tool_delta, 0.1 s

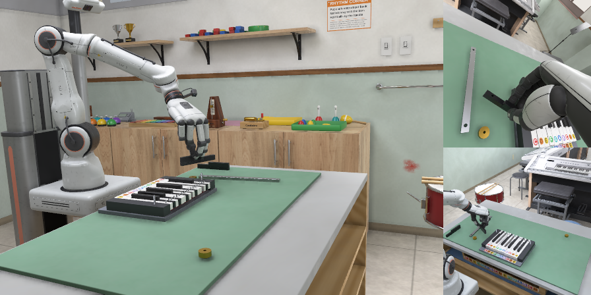R -99 267 1448, 1 100 -2, 63 -2 -78, 7, tips 21 52 176, 33 80 178, 8 79 178, -14 61 79, -31 60 72. Base. Camera 387, -1 17 99, 100 4 0

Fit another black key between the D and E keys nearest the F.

R467523499500496534493t500517495i498491497m499490496r500501500l501499501
